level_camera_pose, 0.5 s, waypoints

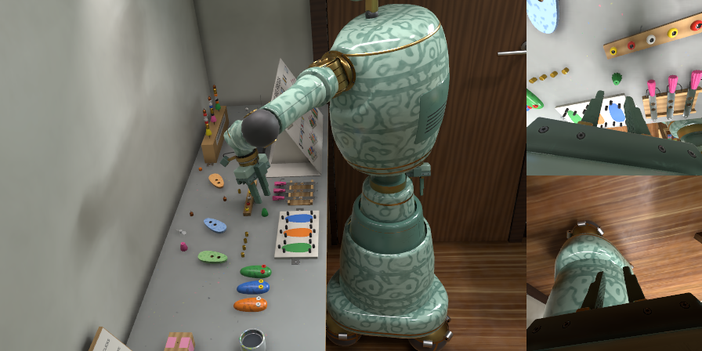R 483 1396 1806, -2 93 -38, 100 -1 -7, 30. L -116 989 1333, 21 96 -16, 59 1 81, 35. Base. Camera 1866, -6 56 82, 99 11 0
R621849702498593462600499493030 L471747583521596484559501581035 B500500500

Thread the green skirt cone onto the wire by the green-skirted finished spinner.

L471761583
